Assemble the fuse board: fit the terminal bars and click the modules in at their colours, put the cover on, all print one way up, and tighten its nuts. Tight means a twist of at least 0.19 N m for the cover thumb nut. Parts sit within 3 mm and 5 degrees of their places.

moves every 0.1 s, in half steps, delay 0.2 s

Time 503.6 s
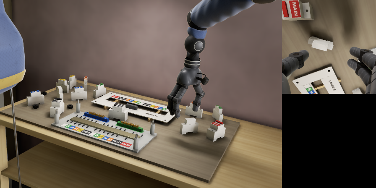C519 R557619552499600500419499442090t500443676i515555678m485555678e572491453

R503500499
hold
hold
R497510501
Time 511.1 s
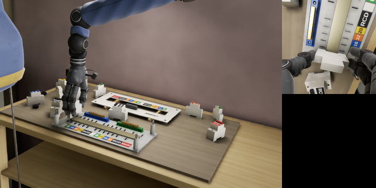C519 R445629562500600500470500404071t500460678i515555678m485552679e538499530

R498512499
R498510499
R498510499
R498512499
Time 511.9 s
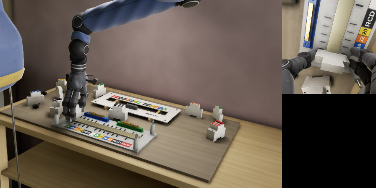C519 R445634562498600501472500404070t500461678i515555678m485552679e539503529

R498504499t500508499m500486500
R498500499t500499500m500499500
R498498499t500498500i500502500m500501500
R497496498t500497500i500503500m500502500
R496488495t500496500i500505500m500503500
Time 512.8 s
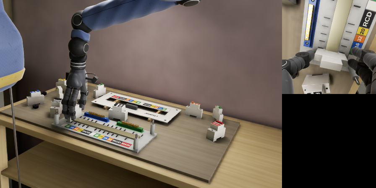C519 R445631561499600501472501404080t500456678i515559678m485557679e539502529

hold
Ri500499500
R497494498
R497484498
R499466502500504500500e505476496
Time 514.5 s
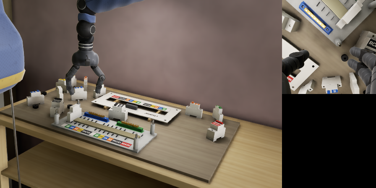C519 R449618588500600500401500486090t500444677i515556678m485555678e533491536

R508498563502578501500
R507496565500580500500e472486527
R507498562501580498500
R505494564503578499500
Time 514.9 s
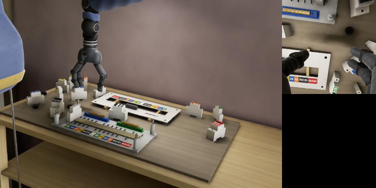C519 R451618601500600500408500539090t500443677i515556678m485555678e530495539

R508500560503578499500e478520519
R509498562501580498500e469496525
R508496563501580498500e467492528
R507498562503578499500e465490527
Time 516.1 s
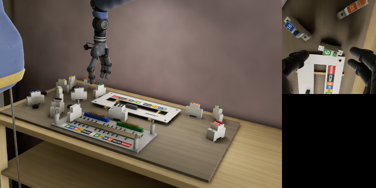C519 R457620639500600500543500590090t500443677i515556678m485555678e512496553

hold
hold
R498510499501500498500
R497524501
R497538501
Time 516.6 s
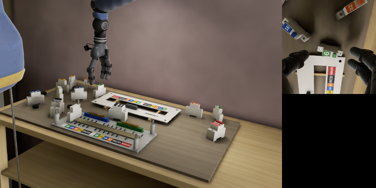C519 R457620639500600500544501590090t500443677i515556678m485555678e512497554

R496548499
R497546498
R497536498e492526502
R497524498e489514505
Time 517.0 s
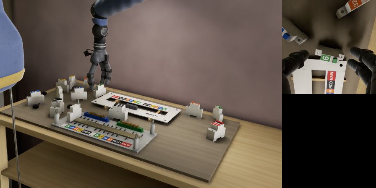C519 R457629640500600500544500590090t500443677i515556678m485555678e510502554

R498512499
hold
hold
hold
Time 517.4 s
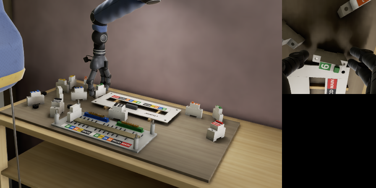C519 R457635640500600500544500590090t500443677i515556678m485555678e509505555

Rt500523500m500482500
Rt500520502m500487502
Rt500522499m500480498
Rt500524497m500480497
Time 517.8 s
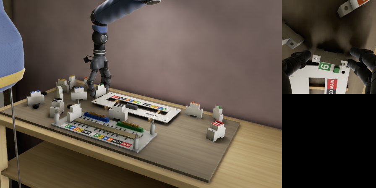C519 R457635640500600500544500590076t500454677i515556678m485548679e509505555

Rt500525495m500479497
Rm500478497
Rt500520496m500475497
Rm500473497
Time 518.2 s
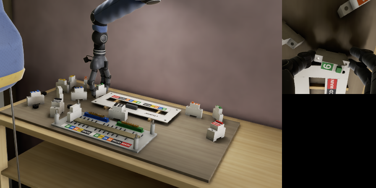C519 R457635639500600500544500590071t500461678i515556678m485552679e509505555

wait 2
R498496499
R498492499
R497482498
R497472498
R497452493500492500500
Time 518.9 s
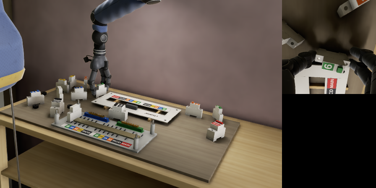C519 R457635639500600500544500590070t500462678i515556678m485553679e509505555

R495434482500482500500
R494424462500460500500e526442486
R493426445500438500500e533432479
R495440436498426499500e536440476
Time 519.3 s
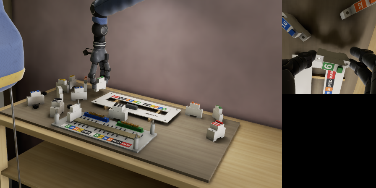C519 R457624637500600501534499594070t500462678i515556678m485553679e513499553

R495458432498422499500e527450477
R492472432497420501500
R494480433497420501500
R493490431498420499500
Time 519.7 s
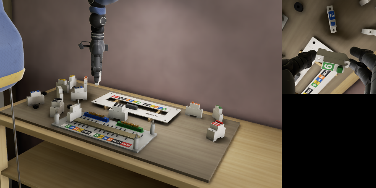C519 R456612623500600502479499598070t500462678i515556678m485553679e521485547

R493494431498420499500e518474481
R493496431497420501500e515470481
R493496431497420501500e515474481
R495496432498422499500e519476479
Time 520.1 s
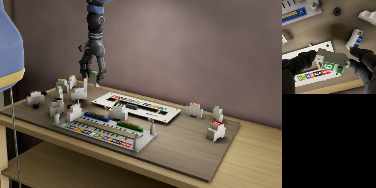C519 R455611610500600501431499573070t500462678i515556678m485553679e526478542

R493498431498422499500e518482481
R492498432500422500500e515484481
R495498432499420502500e517480478
R495498432497420501500e516480479
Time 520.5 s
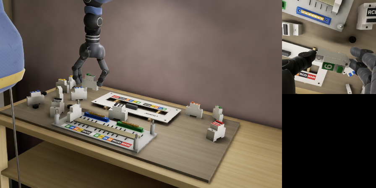C519 R454611593500600501401500512070t500462678i515556678m485553679e530472537

R493496431498420499500e511482483
R492498432498422499500e514484483
R494498433500422500500e524508475
R494496433500422500500e532526471
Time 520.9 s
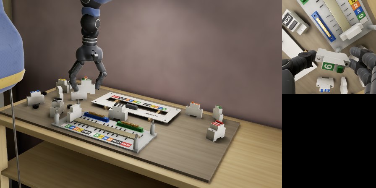C519 R454611577500600500412500452070t500462678i515556678m485553679e533467533

R495502432498422499500
R494526443498434499500
R493552457498450499500e515560496
R495564475499472502500e522584488
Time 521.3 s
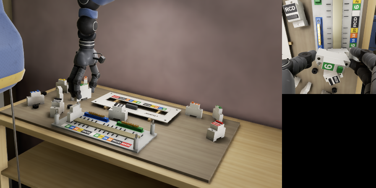C519 R453612563500600500454500411070t500462678i515556678m485553679e537468528

R498564492e516578491
R499548497500500500500e506548499
R498528499
hold
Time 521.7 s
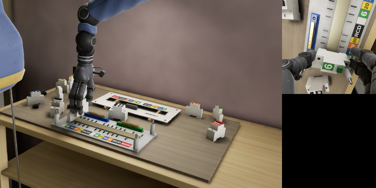C519 R453626559499600499470499405070t500462678i515556678m485553679e540483528

R497500498
hold
hold
R489496505500498500500
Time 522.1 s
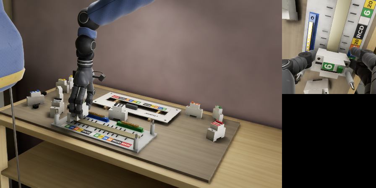C519 R453629558499600500470499405070t500462678i515556678m485553679e539486529

R480498508
R480508508499498502500
R487518506
R493516500
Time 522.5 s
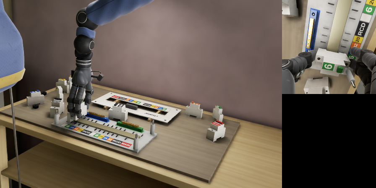C519 R450629560499600500471499404070t500462678i515556678m485553679e538486530

R497510498
R498508499
R498508499
R498508499
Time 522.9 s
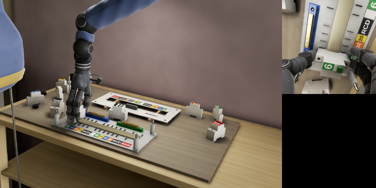C519 R449633560498600499472499404070t500462678i515556678m485553679e537489531

R498512499
R498512499
hold
hold
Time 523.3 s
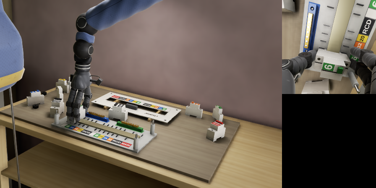C519 R449634560498600499472499404070t500463678i515556678m485554679e537490531

R497504498t500509499m500485500
R497500498t500499500m500499500
R497498498t500498500i500502500m500501500
R498496496t500497500i500503500m500502500
R496490495t500497500i500505500m500503500
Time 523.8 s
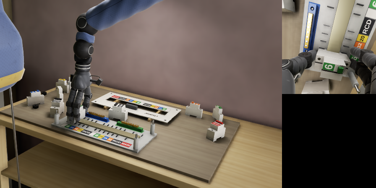C519 R449634560498600499471499404071t500462678i515556678m485555679e537490531

R494484494i500502500
R496486495t500498500i500499500m500501500
Ri500497500m500498500
Rm500496500
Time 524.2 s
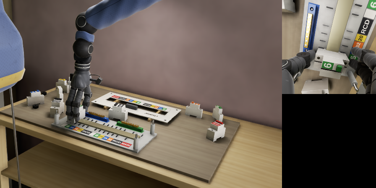C519 R449632560498600499471499404078t500458678i515560678m485558679e537490531

hold
Rm500498500
R496492499t500502500i500499500m500498500
R496480499500498500500e502484497
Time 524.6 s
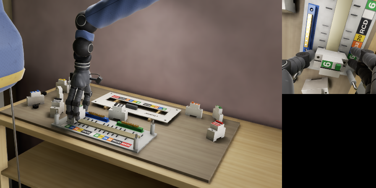C519 R449632560498600499471499404077t500457678i515557678m485555679e538489531

R488462504500488500500i500499500m500499500e495466504
R474444514501470498500
R457438524501450498500t500492500i500499500
R443452534498432499500t500489499m500501499
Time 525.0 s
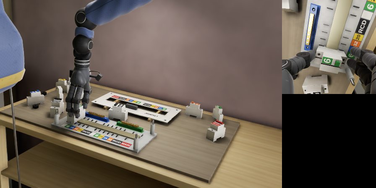C519 R448628560498600499475499403074t500458678i515557678m485554679e537485532

R436470539498424499500t500488499e441468552
R435484540500422500500t500492499e439476551
R435492540500422500500t500495499m500501500e438484550
R436496539502420501500m500501500e435488548
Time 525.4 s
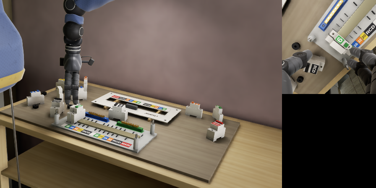C519 R437617567499600499523499403084t500449678i515556678m485554678e526476542

R436498539502420501500e431488545
R436498539503422499500
R434498538502422501500
R436496539500422500500
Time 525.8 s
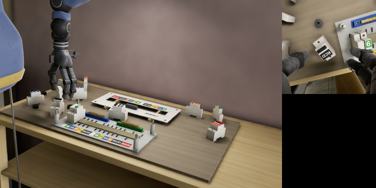C519 R425617575500600499570499428089t500444677i515556678m485555678e510471553

R436498539502420501500e429480534
R433498539502420501500e428478532
R435496540502422501500
R436496539502420501500
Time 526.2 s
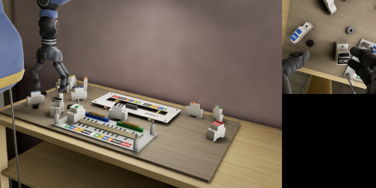C519 R409617585500600499599500489089t500444677i515556678m485555678e494468562

R440500537502424501500
R442504533500432500500
R453510527500446500500
R473516516502468501500
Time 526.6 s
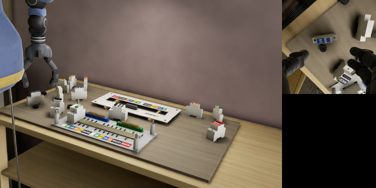C519 R396617594500600500588500547089t500444677i515556678m485555678e477464568

R488516507502486501500
R497508501
hold
hold
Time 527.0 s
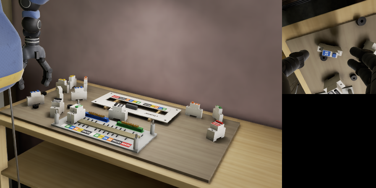C519 R389620599500600499571500570089t500444677i515556678m485555678e468465571

hold
R497510498
R497526498
R498540499
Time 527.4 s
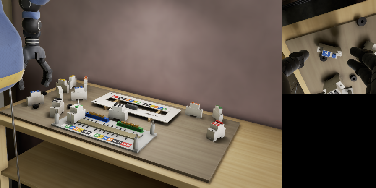C519 R389621599500600500571500570089t500444677i515556678m485555678e469465571

R498548499e486538510
R497546498
R497538498
R498524499
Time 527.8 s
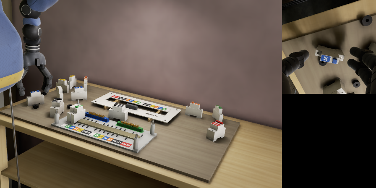C519 R389629599500600499571501570089t500444677i515556678m485555678e467471573

R499512497
R499504497
R498500499
hold
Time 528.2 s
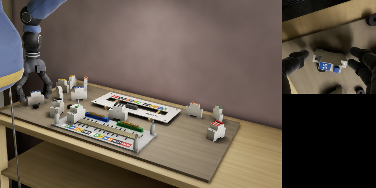C519 R389635599500600500571500570089t500444677i515556678m485555678e466476574

R497498498501498498500
hold
R498498499500500500500t500512500m500489500
Rt500521501m500484501
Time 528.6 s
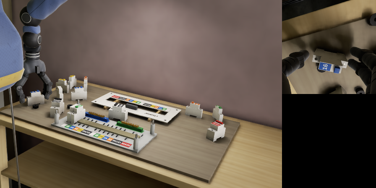C519 R389636598500600500571500571089t500444677i515556678m485555678e466476574

Rt500523500m500480498
Rt500522498m500480497
Rt500525496
Rm500478497
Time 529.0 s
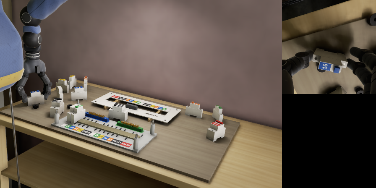C519 R389636598500600500571500570073t500457678i515556678m485549679e466476574

Rm500476497
Rt500519496m500473497
hold
hold
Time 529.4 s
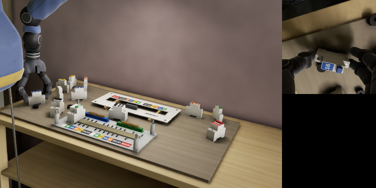C519 R389636599500600500571500570070t500461678i515556678m485553679e466476574

R497496498
R496492499
R497484501
R499472497500502500500
R504450493500508500500
R512432489500518500500
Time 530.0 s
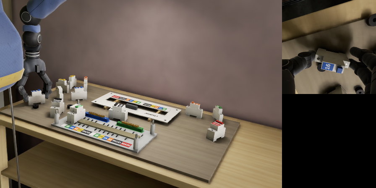C519 R389634599500600500571500570071t500461678i515556678m485553679e466475574

R533422476500538500500
R552424465500560500500
R565436460500572500500e588474462
R569452455498578499500e586486461
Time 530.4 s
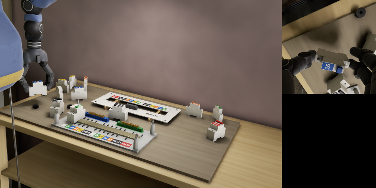C519 R393621596500600500582500558071t500461678i515556678m485553679e474466570

R568468456498580499500e586498461
R567478458498580499500e584506460
R566488455498580499500e584508457
R567494453500580500500e580514455
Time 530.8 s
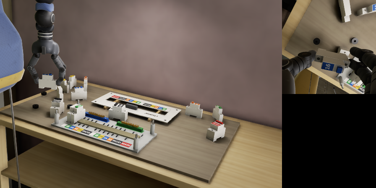C519 R409610586500600501600500503070t500461678i515556678m485553679e494462561

R569496455500578500500e577516453
R568496456498578499500e579516450
R566498455498580499500e576518447
R566498455498580499500e574514443
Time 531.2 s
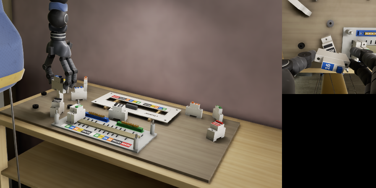C519 R424608577500600501584501445070t500461678i515556678m485553679e512464551

R569498455498580499500e575512437
R569498455500578500500e570512434
R566498455500578500500e567512432
R565504457498576499500e564518432
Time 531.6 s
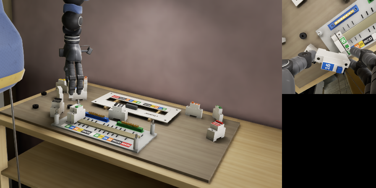C519 R440608567500600500536500407070t500461678i515556678m485553679e528467538

R552532465498562499500e551534450
R537564474498546499500e529556474
R518576488499524497500e517562492
R502572497501506498500e505558503
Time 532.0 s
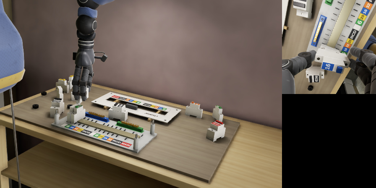C519 R454611558499600500482500402070t500461678i515556678m485553679e541471524

R496550499e498542506
R497528498500500500500e504524498
R499510497
hold
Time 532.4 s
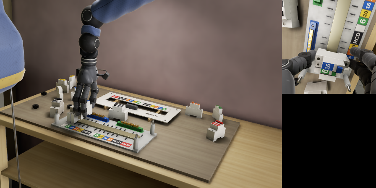C519 R457626556500600500471500404070t500461678i515556678m485553679e542483525

hold
hold
hold
hold
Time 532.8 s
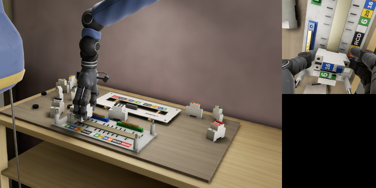C519 R457629556500600500471500404070t500461678i515556678m485553679e542484525

R488498504
R480498508500498500500
R481508507
R485518504499498502500
R492516502
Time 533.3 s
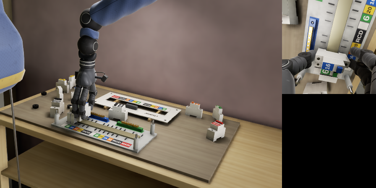C519 R455629558500600500472500404070t500461678i515556678m485553679e541485527

R497510501
R499508497
R499508497
R498508499
